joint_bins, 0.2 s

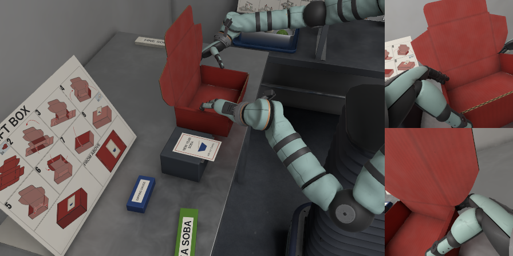R joints 56 36 -38 46 132 -65 30, 631 -154 871, -27 87 -41, 94 14 -32, 81, tips 13 -11 103, 18 89 104, 3 90 106. L joints 26 28 -28 110 31 -57 72, 535 76 879, 28 -55 -79, -95 -5 -31, 81, tips 13 10 103, 18 -88 105, 3 -90 105. Torso joints 245. Base. Camera 366 887 1556, 22 -71 -67, -96 -29 -1

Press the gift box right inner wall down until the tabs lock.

128 126 129 124 129 127 125 255 128 128 128 128 128 128 128 128 128 127 128 127 126 126 131 127 255 128 128 128 128 128 128 128 128 128 128 128 128 128
